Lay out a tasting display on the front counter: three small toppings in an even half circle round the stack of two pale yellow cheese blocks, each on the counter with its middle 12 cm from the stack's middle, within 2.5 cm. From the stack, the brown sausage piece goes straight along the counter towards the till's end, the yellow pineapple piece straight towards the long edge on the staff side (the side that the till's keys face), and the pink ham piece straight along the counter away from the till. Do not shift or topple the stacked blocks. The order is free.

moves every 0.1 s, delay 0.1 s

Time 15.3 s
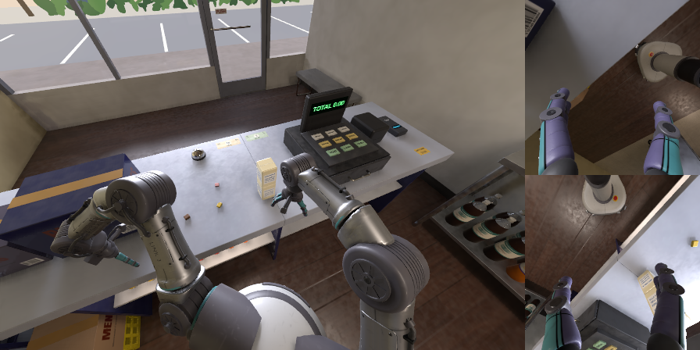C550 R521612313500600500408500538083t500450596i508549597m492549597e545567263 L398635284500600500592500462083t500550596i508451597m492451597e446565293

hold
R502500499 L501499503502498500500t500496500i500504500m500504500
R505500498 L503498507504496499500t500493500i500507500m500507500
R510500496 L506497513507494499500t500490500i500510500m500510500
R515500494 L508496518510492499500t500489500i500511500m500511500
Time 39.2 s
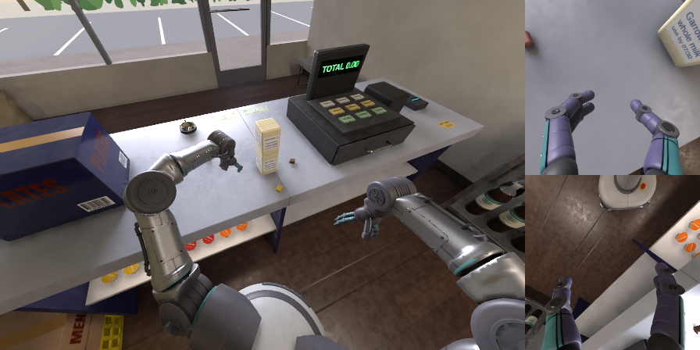C550 R565612297500600500408500538083t500450596i508549597m492549597e575561243 L469619362502595532597506476037t500525596i508476596m492476596e443573300

L464501534509492500500
L463501533509491500500
L464501532509491500500
L466502529508492501500
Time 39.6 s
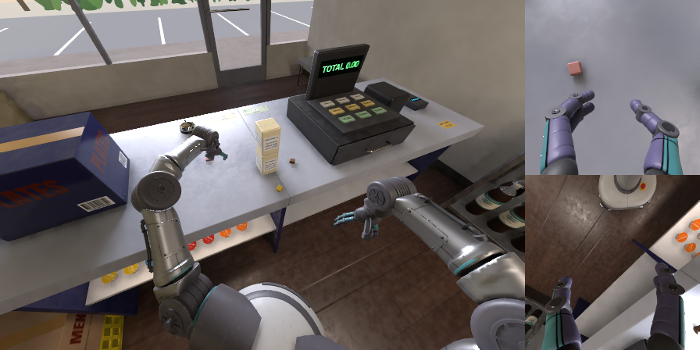C550 R565612297500600500408500538083t500450596i508549597m492549597e575561243 L453620377497590544599508490037t500525596i508476596m492476596e442580304

L469502525508493501500
L475501519507494501500
L482501513505495501500
L491500507503497500500
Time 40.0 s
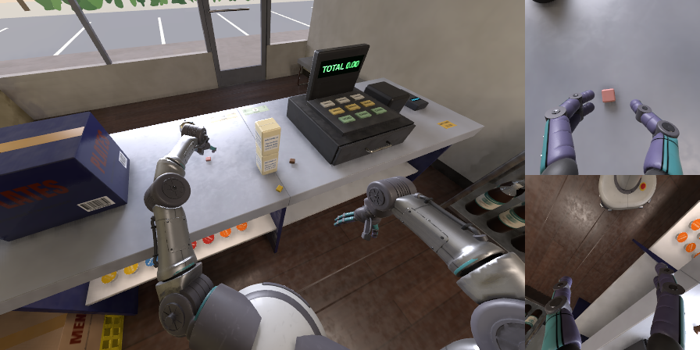C550 R565612297500600500408500538083t500450596i508549597m492549597e575561243 L441621386491585552599510501037t500525596i508476596m492476596e444587308

hold
hold
hold
L500511501500501500500t500499499
L500522502t500494499i500504500m500504500
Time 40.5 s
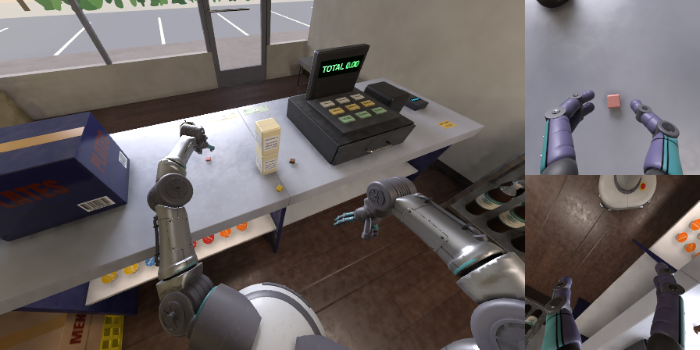C550 R565612297500600500408500538083t500450596i508549597m492549597e575561243 L441622387491584553600510501037t500524596i508476596m492476596e444588309

L500524502500501500500t500499500i500501500m500501500
L500522502500501500500t500497500i500503500m500503500
L500516501500501500500t500501500i500501500m500501500
L500510500
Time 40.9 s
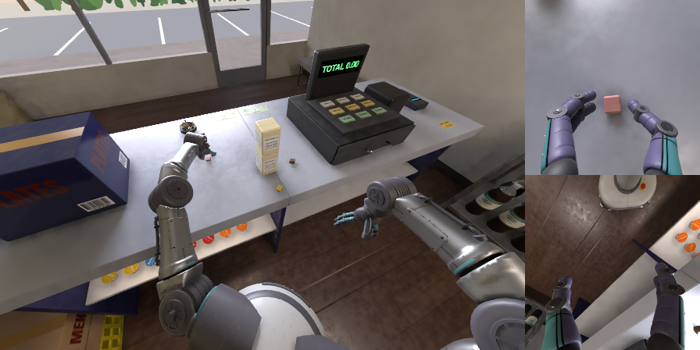C550 R565612297500600500408500538083t500450596i508549597m492549597e575561243 L441631388492585553600510500032t500521596i508478596m492478597e443592310

L500505499t500501500
hold
hold
hold
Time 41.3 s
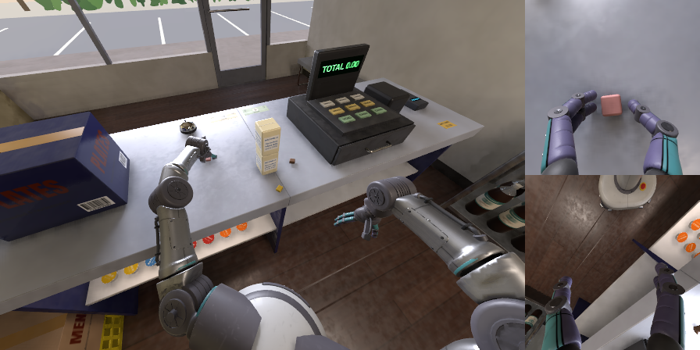C550 R565612297500600500408500538083t500450596i508549597m492549597e575561243 L441633388492585553600510500032t500522596i508479596m492479597e442592310

hold
L500500500t500499500i500501500m500501500
L500501500t500495500i500505500m500505500
Lt500492500i500508500m500508500
Li500506500m500506500
Lt500495499i500504499m500505499
L500500500t500490497i500507498m500509498
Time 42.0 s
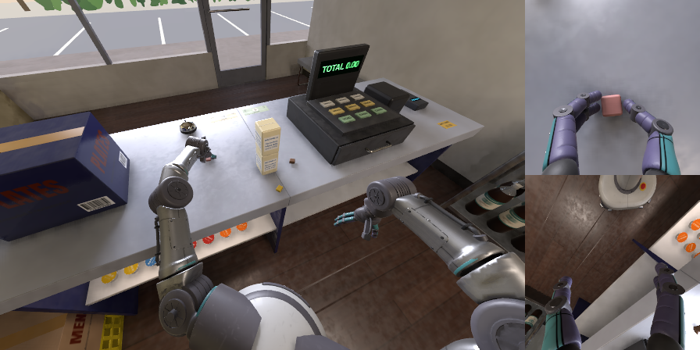C550 R565612297500600500408500538083t500450596i508549597m492549597e575561243 L441633388492585553600510500020t500515596i508485596m492483597e442592310

L500496500t500486494i500511496m500513496
L500490499t500490496i500508498m500509497
L500484499i500505499m500511497
L500482498i500503500m500512497
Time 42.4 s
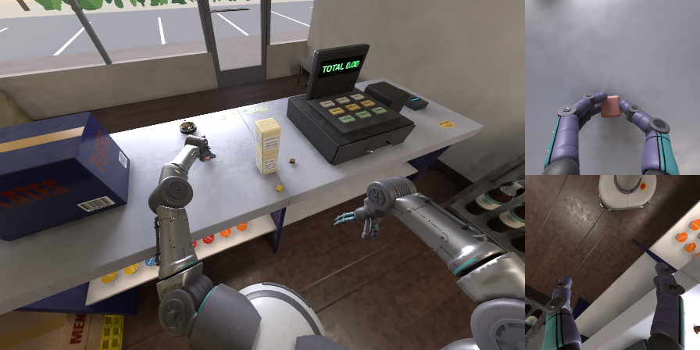C550 R565612297500600500408500538083t500450596i508549597m492549597e575561243 L441631387492585553600510500014t500512595i508490595m492485596e442591309

L500488499t500492497
Lm500513496
hold
hold
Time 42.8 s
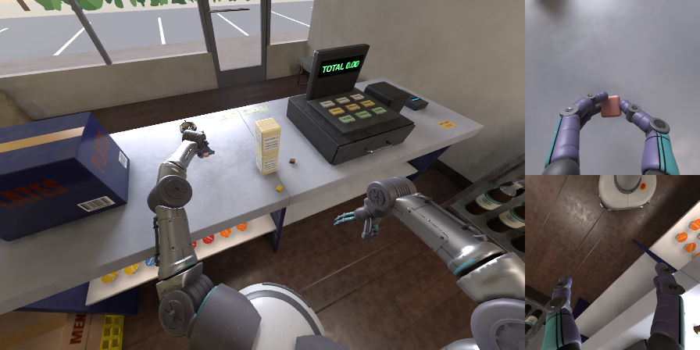C550 R565612297500600500408500538083t500450596i508549597m492549597e575561243 L441627387492585553600510500013t500512595i508490596m492485597e443590309

L510497496
L520494491
L529493485499499500500e504477491
L537495481
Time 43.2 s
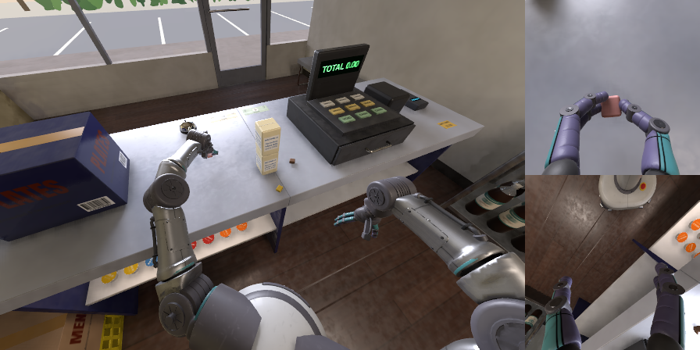C550 R565612297500600500408500538083t500450596i508549597m492549597e575561243 L449625384492585552600510500013t500512595i508490596m492485597e443584307

L542497476
L544499471
L544502469500499500500
L541507469501499500500
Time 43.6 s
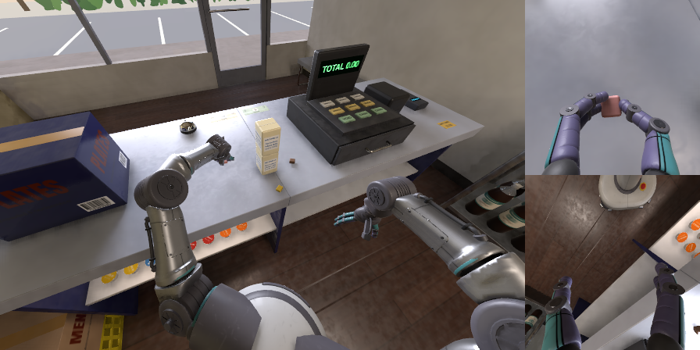C550 R565612297500600500408500538083t500450596i508549597m492549597e575561243 L470625370491585552599510501013t500512595i508490596m492485597e448573301

L532513474
L523518481e519491497
L513518490
L505514496
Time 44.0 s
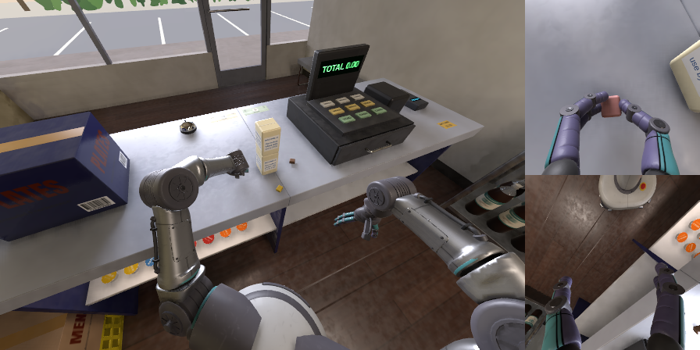C550 R565612297500600500408500538083t500450596i508549597m492549597e575561243 L478632363491584553599510501013t500512595i508490596m492485597e456569300

L501508499
hold
hold
Lt500490497i500504499m500514495
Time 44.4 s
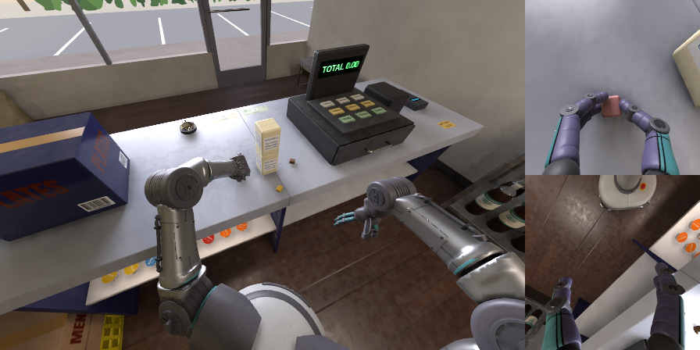C550 R565612297500600500408500538083t500450596i508549597m492549597e575561243 L479634363491584553599510501013t500512595i508490596m492485597e457569300

Lt500491497i500503499m500511496
Lt500497499i500501500m500504499
Lt500500499i500499500m500499500
Lt500501499
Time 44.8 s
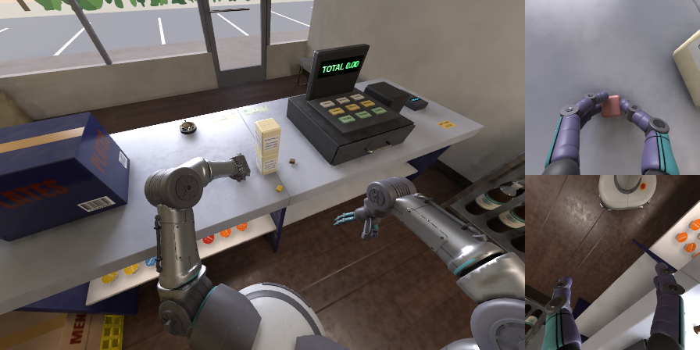C550 R565612297500600500408500538083t500450596i508549597m492549597e575561243 L479634363491584553600510501015t500514595i508491596m492484597e456569300

Li500498500m500499500
Lt500501500m500499500
Lt500503500i500495500m500497500
Lt500506501i500490501m500495500
Li500490501m500494500
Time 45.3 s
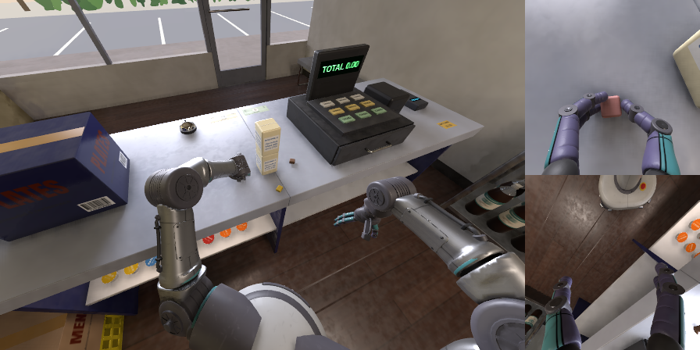C550 R565612297500600500408500538083t500450596i508549597m492549597e575561243 L479634363491585553600510501019t500516595i508488595m492482597e456569300

Li500493501m500495500
Li500497501m500498500
Lm500501500
Lm500502500
hold
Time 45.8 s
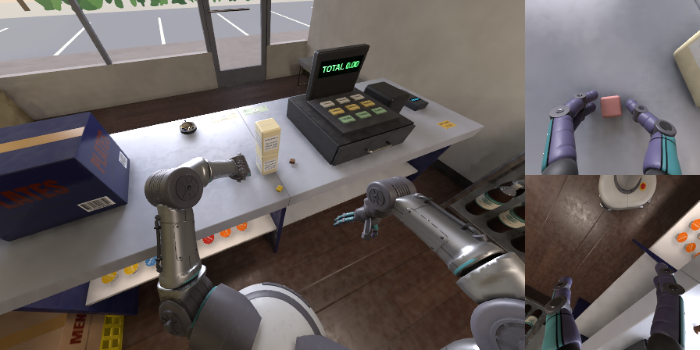C550 R565612297500600500408500538083t500450596i508549597m492549597e575561243 L479634363491585553600510501030t500520596i508480597m492479597e456569300

hold
L500491499t500505501i500496500m500497500
L500481497t500508500i500493500m500494500
L499472493499499500500t500510500i500490500m500491500
L498466487498498501500
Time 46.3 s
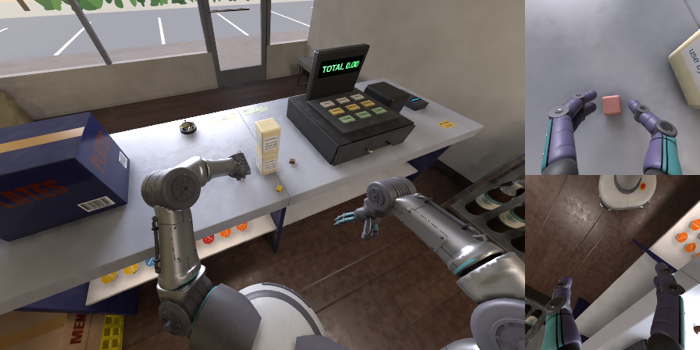C550 R565612297500600500408500538083t500450596i508549597m492549597e575561243 L479628362491585552600510502038t500525596i508476597m492476597e454567297

L495466482
L492470479
L491477481500501500500
L492484485502501499500
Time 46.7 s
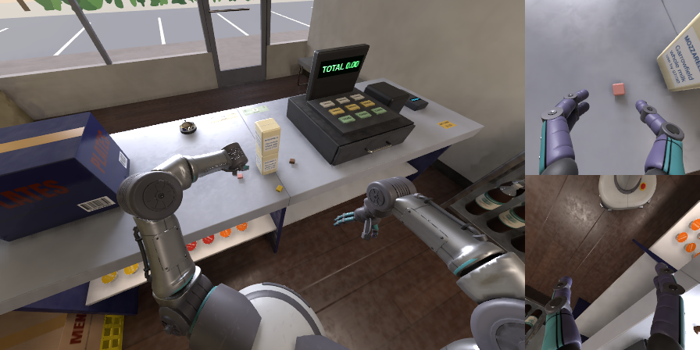C550 R565612297500600500408500538083t500450596i508549597m492549597e575561243 L476614354489585551599511503049t500531596i508470597m492470597e448561289

L495491492
hold
hold
hold
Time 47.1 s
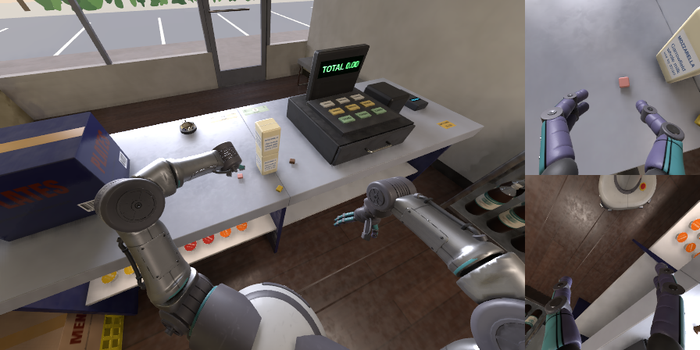C550 R565612297500600500408500538083t500450596i508549597m492549597e575561243 L474611351491584553599510502050t500531596i508470597m492470597e446560286

hold
hold
hold
hold
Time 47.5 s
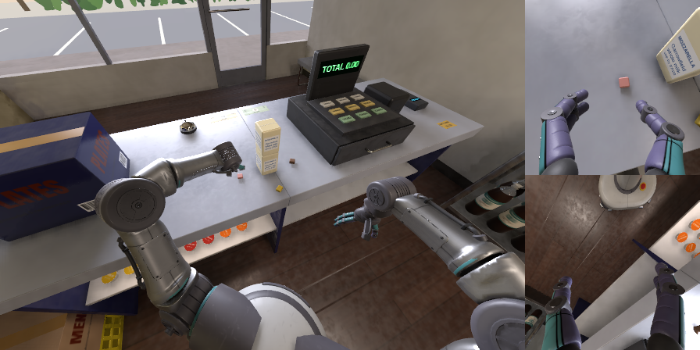C550 R565612297500600500408500538083t500450596i508549597m492549597e575561243 L474611351491584553599510502050t500531596i508470597m492470597e446560286

hold
hold
hold
hold
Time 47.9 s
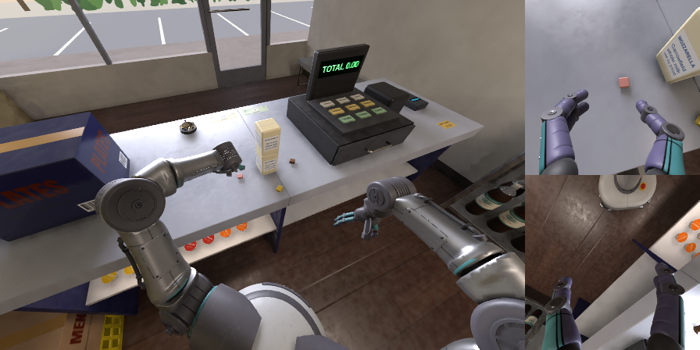C550 R565612297500600500408500538083t500450596i508549597m492549597e575561243 L474611351491584553599510502050t500531596i508470597m492470597e446560286

done
